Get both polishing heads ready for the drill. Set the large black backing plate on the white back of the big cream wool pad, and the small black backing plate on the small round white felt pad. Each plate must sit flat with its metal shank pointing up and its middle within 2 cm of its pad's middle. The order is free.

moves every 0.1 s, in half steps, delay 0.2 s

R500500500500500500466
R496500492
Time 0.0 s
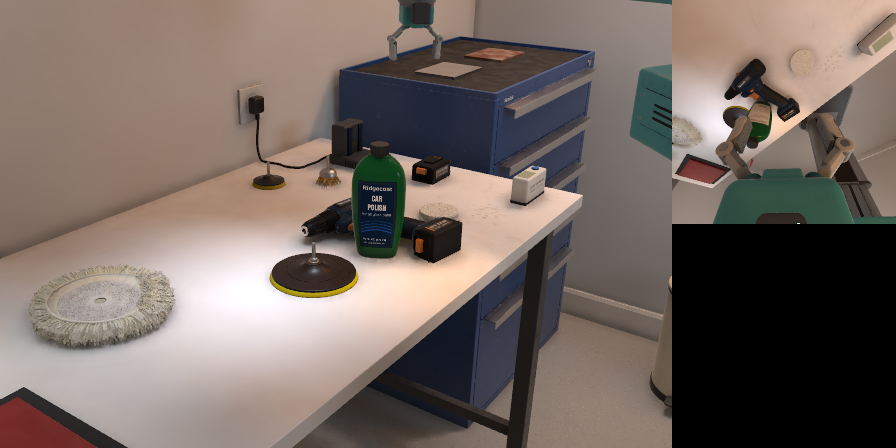C524 R537572609500600501599500515070e553523589

R487500478
R474500457
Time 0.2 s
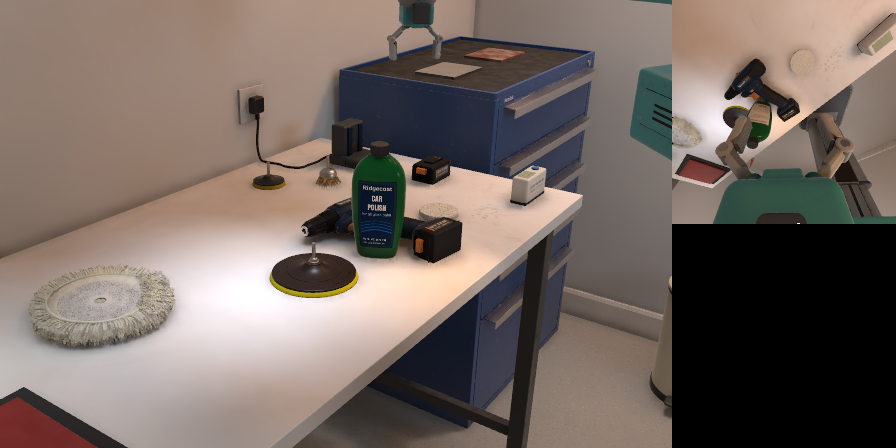C524 R536572608500600501599500515067e553523589

R462500437
R451500420
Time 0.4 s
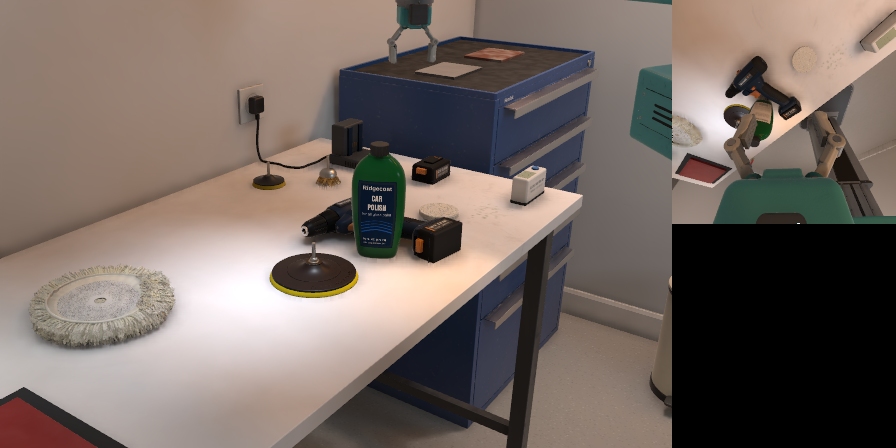C524 R535572606500600501599500515057e552523587

R447500412
R445500410
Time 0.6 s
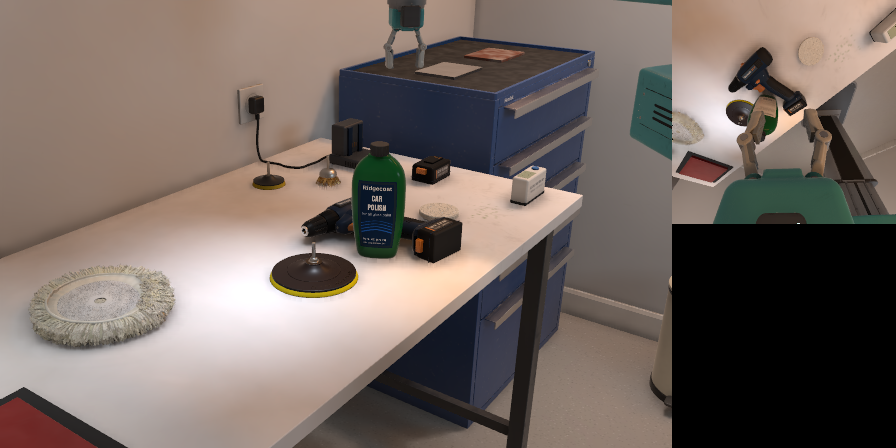C524 R528572596500600501599500515036e546523578

R445500408498500500500
R445500408
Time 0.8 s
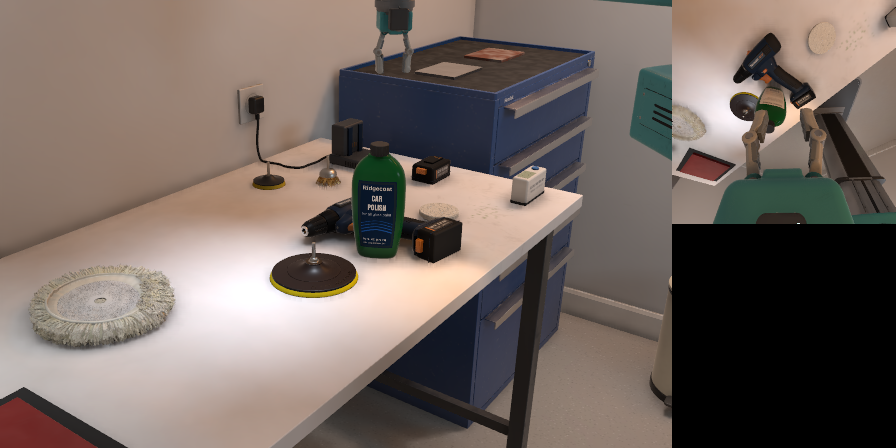C524 R522572586500600501599500515036e541523569

R445500408
R445500408500500500500
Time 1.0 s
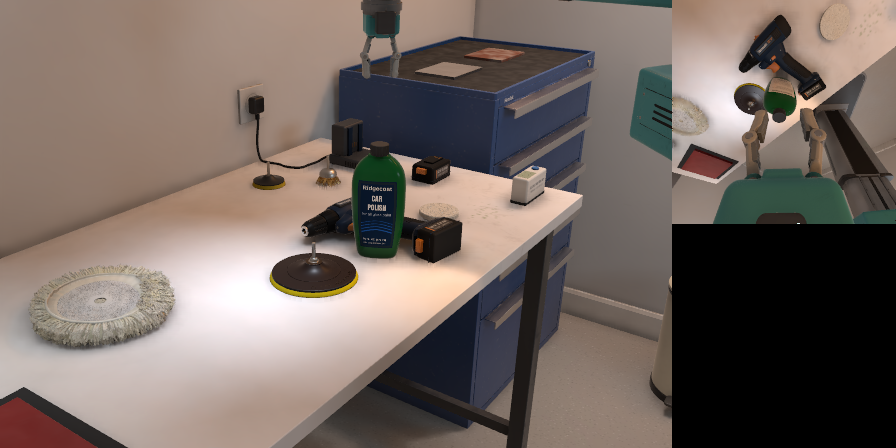C524 R516572576500600500599500515036e536523561

R443500408
R443500410
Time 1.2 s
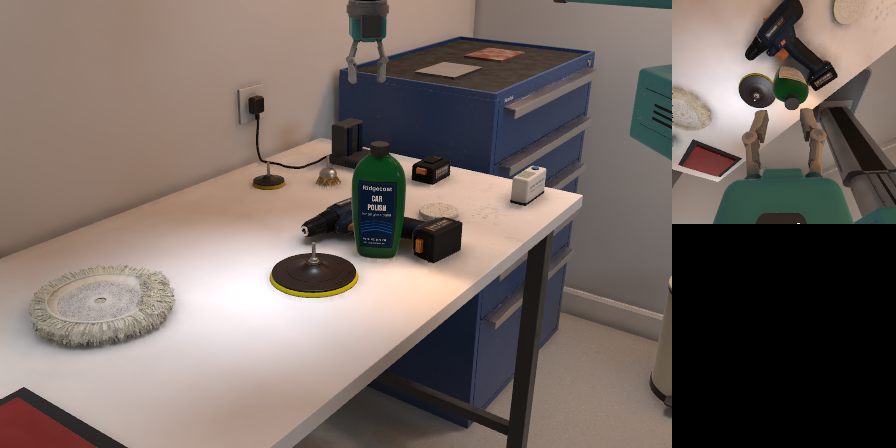C524 R510572566500600501599500515036e531523552

R445500410
R447500414
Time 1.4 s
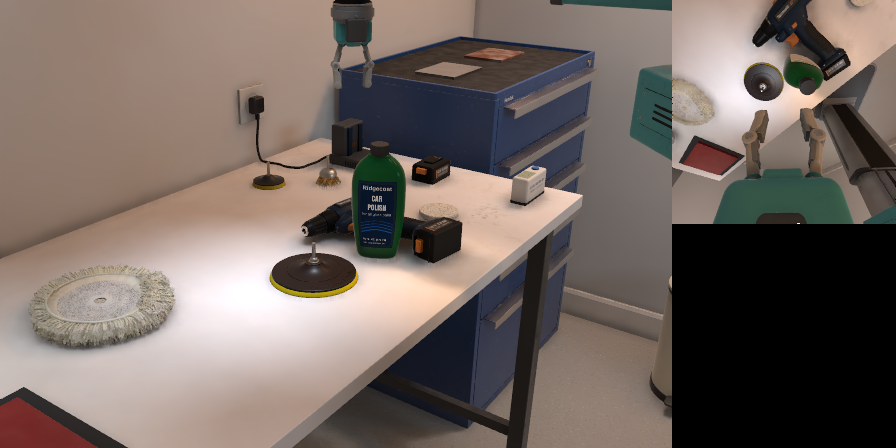C524 R503572557500600501599500515036e525523544

R451500422
R462500439
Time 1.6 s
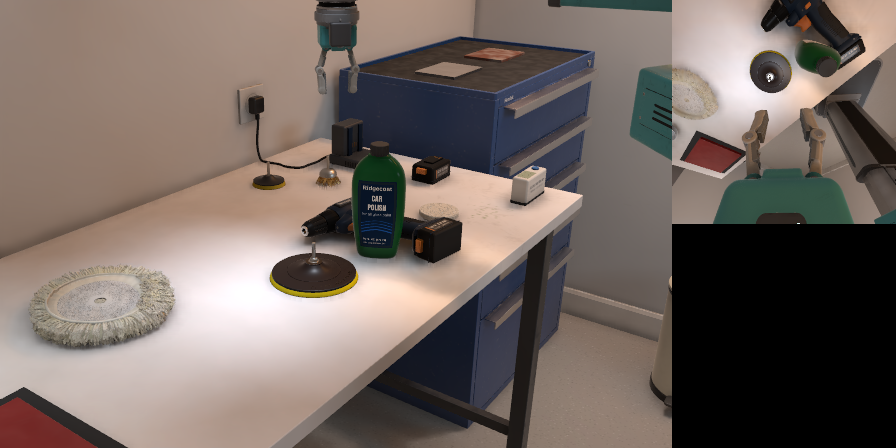C524 R497572547500600501599500515036e520523536

R474500459
R487500478
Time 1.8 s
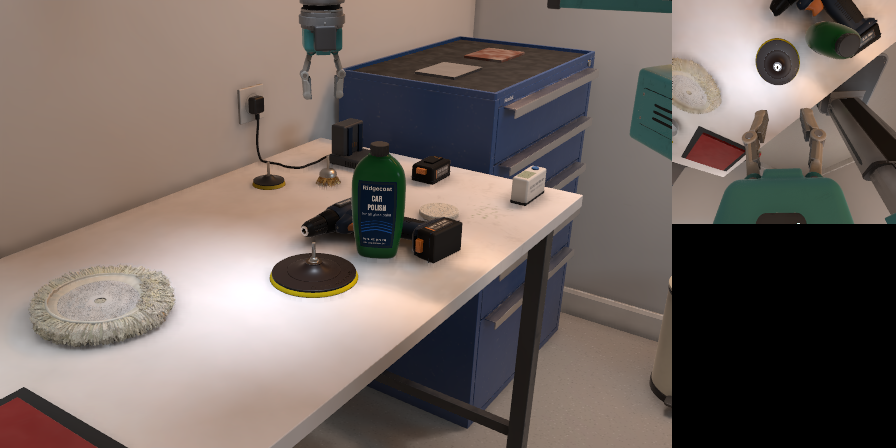C524 R493572540500600501599500515036e516523530

R496500492
hold
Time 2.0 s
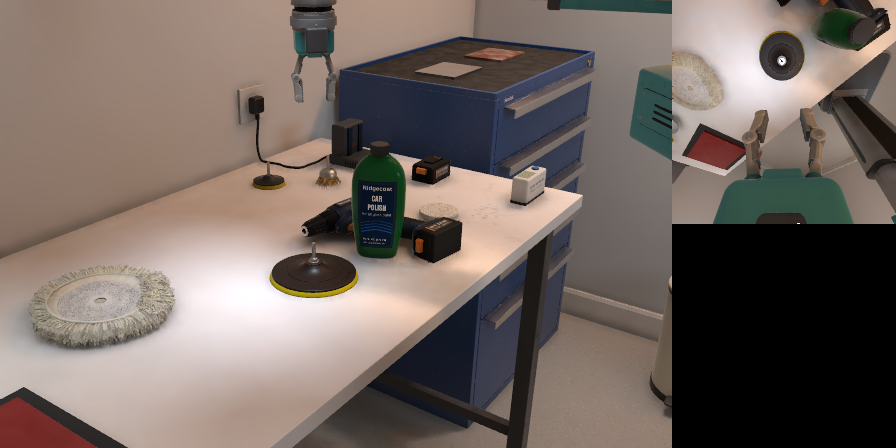C524 R491572537500600501599500515036e515523528

hold
hold
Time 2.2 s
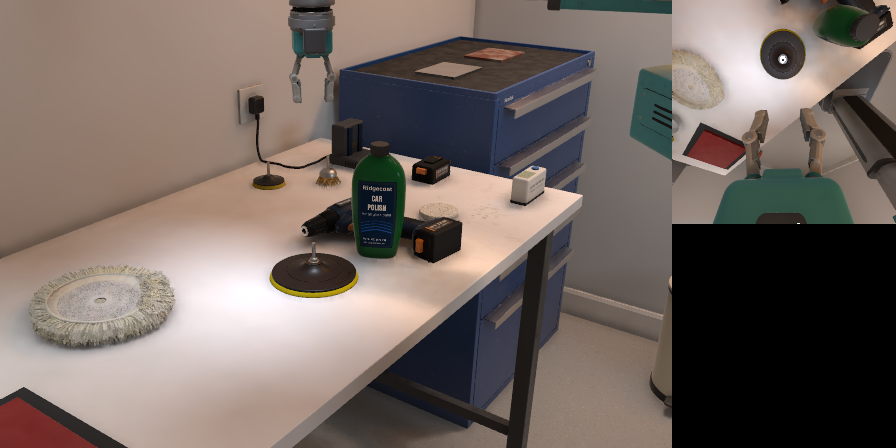C524 R491572537500600500599500515036e515523528

hold
R500502500
R500510500e498510500
R500522500e498522500
R500532500e498534500
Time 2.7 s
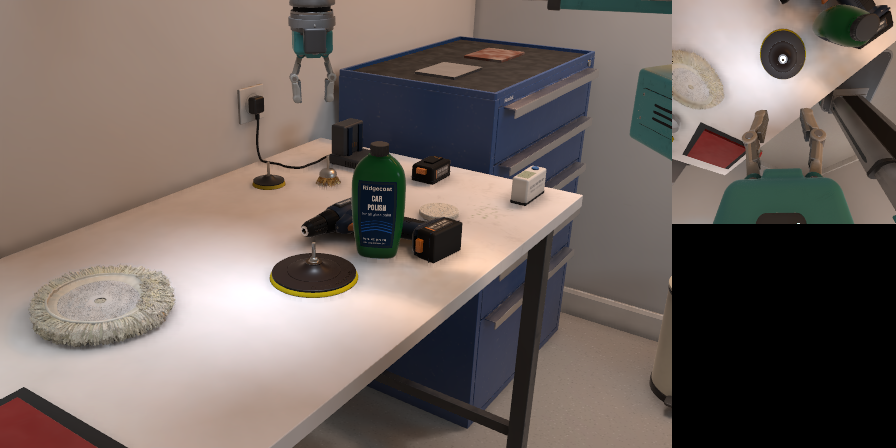C524 R491572537500600500599500515036e515524528

R500542500e498540500
R500550500e498544500
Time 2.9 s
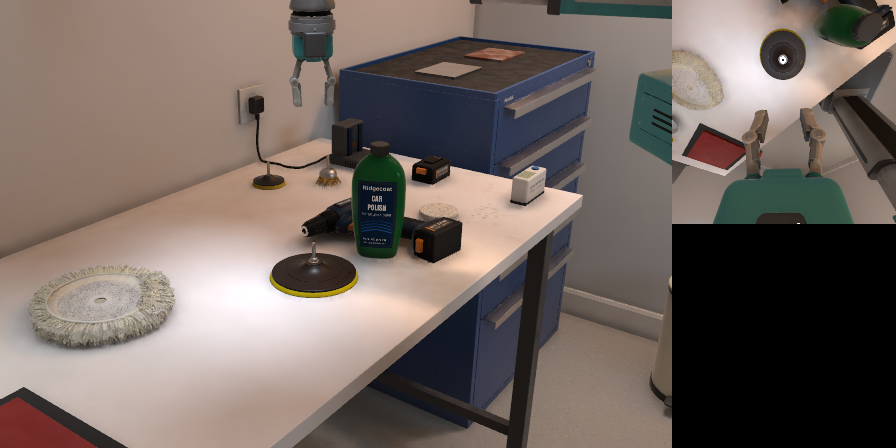C524 R491575537500600500599500515036e515527528

R500558500e500546500
R500556500e500544500
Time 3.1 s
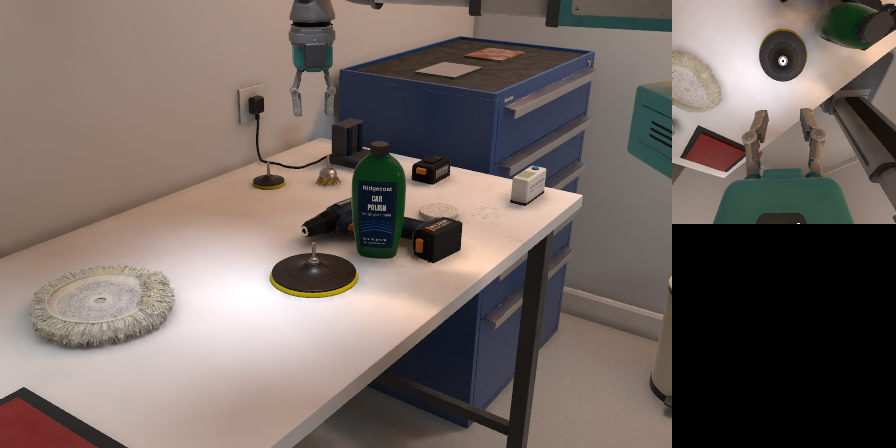C524 R491580537500600500599500515036e515532528

R500558500e500544500
R500556500e500544500
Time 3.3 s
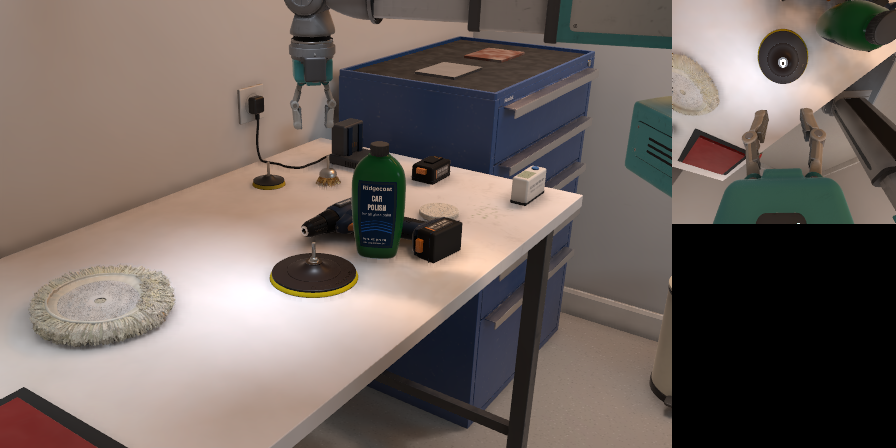C524 R491585537500600500599500515036e515537528

R500558500e500544500
R500558500e500544500
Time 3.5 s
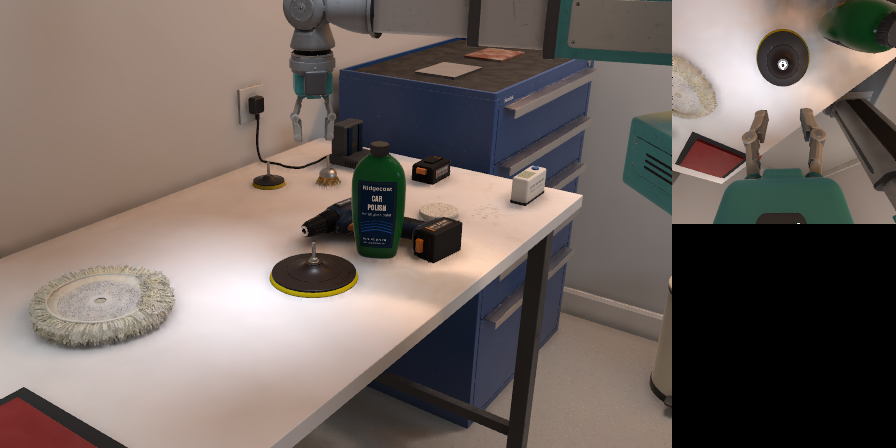C524 R491590537500600500599500515036e515542528

R500556500e500544500
R500556500e500544500
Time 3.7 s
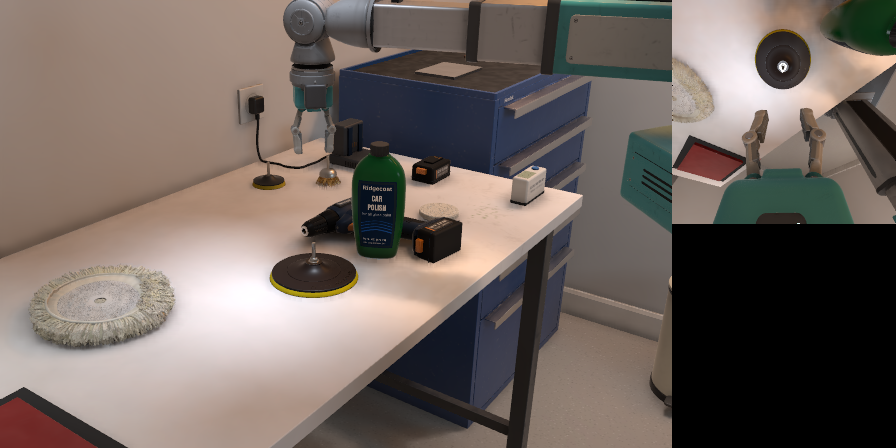C524 R491595537500600500599500515036e515547528

R500558500e500544500
R500556500e500544500
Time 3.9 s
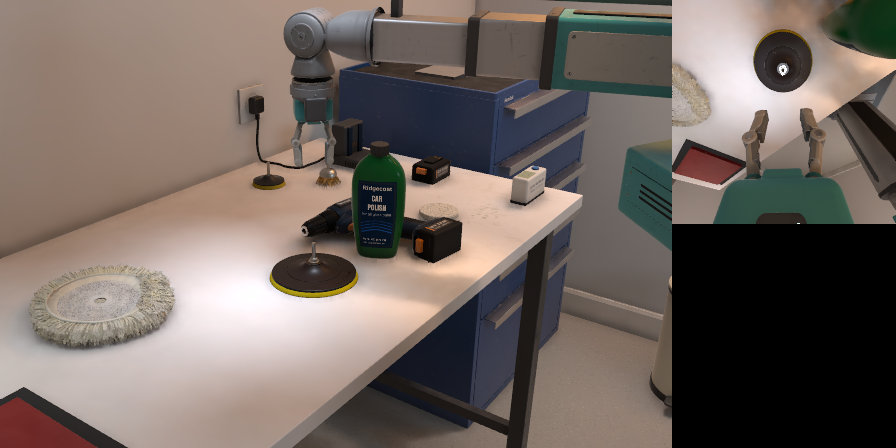C524 R491600537500600500599500515036e515552528

R500556500e500544500
R500558500e500544500
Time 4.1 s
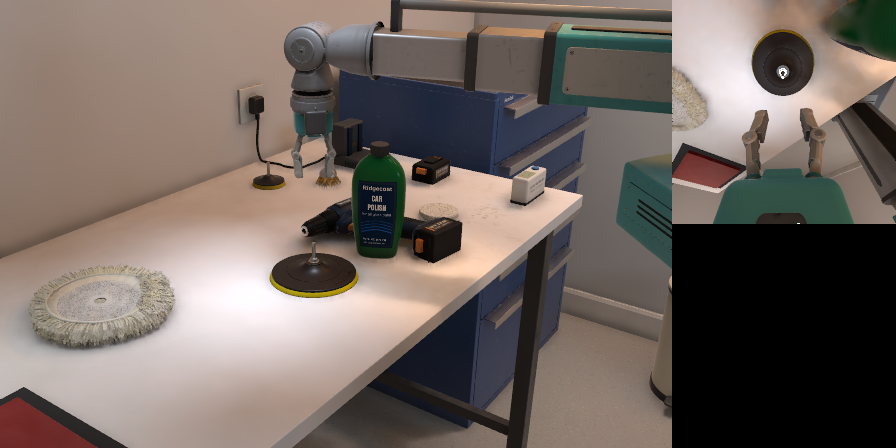C524 R491605537500600500599500515036e515557528

R500556500e500544500
R500556500e500544500
